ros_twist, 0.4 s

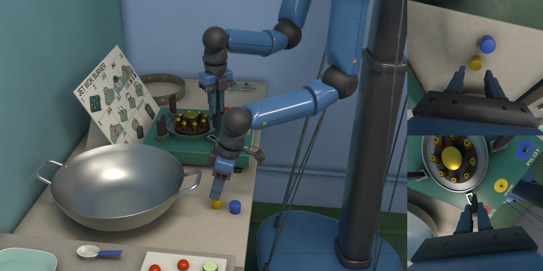R 403 65 176, -1 0 -100, -87 -49 0, 15. L 405 338 59, 24 -4 -97, 15 99 0, 45. Base. Camera 409 1467 866, 2 -87 -49, -100 -1 -2

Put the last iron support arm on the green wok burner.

right_twist: {linear: {x: 0.019, y: 0.032, z: -0.047}, angular: {x: -0.01, y: -0.01, z: 0.24}}
right_gripper: {position: 0.000}
left_twist: {linear: {x: 0.000, y: 0.000, z: 0.000}, angular: {x: 0.00, y: 0.00, z: 0.00}}
left_gripper: {position: 0.045}
cmd_vel: {linear: {x: 0.000, y: 0.000}, angular: {z: 0.000}}
